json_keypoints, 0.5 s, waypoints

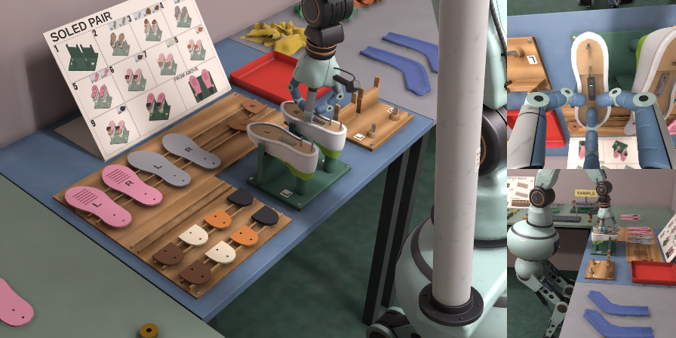R 357 -81 124, 9 -2 -100, 53 85 3, 16, tips 0 -17 133, 14 8 132, -12 8 132. Base. Camera -301 861 849, 52 -60 -61, -75 -66 1
{"arm": {"points": [346.7, -79.4, 243.3, 347.9, -96.3, 123.2, 366.8, -66.3, 124.4], "thumb": [0.0, -16.9, 132.6], "index": [14.1, 7.6, 132.3], "middle": [-12.2, 7.6, 132.3]}, "base": [0.0, 0.0, 0.000]}

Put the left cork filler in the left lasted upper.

{"arm": {"points": [346.4, -79.3, 266.0, 347.7, -96.2, 145.9, 366.6, -66.2, 147.1], "thumb": [0.0, -16.8, 132.4], "index": [14.0, 8.6, 132.3], "middle": [-13.9, 8.5, 132.3]}, "base": [-0.6, -0.3, 0.000]}
